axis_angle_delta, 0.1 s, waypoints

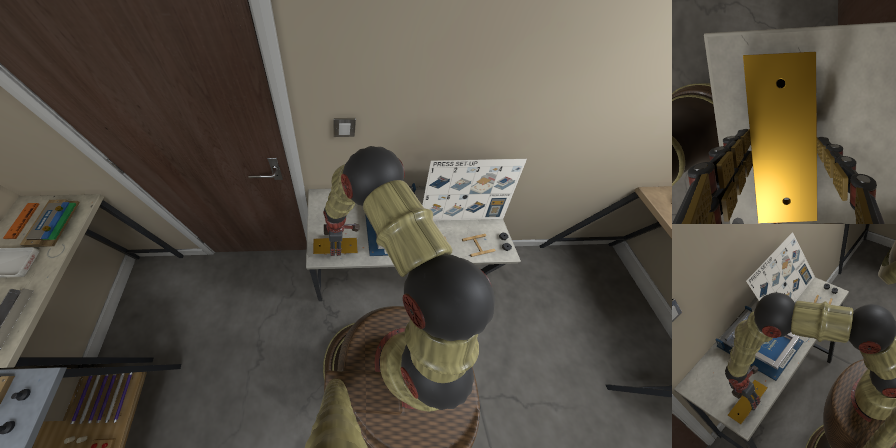R 493 218 897, 0 0 -100, 100 6 0, 73. Base. Camera 46 199 1894, 48 2 -87, 5 -100 0

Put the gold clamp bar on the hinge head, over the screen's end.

position: 0.4 -0.5 2.0; rotation: 0.05 -1.00 0.00 0.3; gripper: 6.4
base: 0.0 0.1 0.0
